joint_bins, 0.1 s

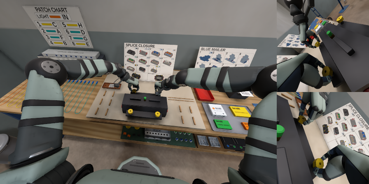R joints 128 19 41 101 29 1 -33, 563 -79 100, 0 0 -100, 91 42 -1, 12, tips 14 22 104, 12 56 105, 6 37 55, -8 34 50. L joints 121 21 35 80 5 -41 -83, 564 83 101, 0 0 -100, -16 99 0, 12, tips 12 -22 104, 12 -57 105, 6 -36 55, -9 -34 50. Torso joints 675. Base. Head 6 49. Camera 133 8 585, 65 7 -75, 10 -99 0

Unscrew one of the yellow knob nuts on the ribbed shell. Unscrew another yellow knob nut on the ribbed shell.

124 130 123 116 111 101 93 0 128 128 128 128 128 128 128 128 128 128 128 128 134 130 131 145 141 160 158 0 128 128 128 128 128 128 128 128 128 128 128 128 128 128 128 128 128 128
